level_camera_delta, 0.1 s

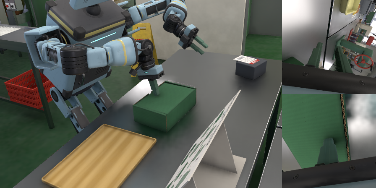R 17 617 1135, 21 97 -14, -78 26 57, 0. L 259 504 1328, 66 50 -56, 38 -87 -32, 30. Base. Camera 710, -4 48 88, 100 8 0

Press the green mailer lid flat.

R501486499500500500500 L501500500 B500500500
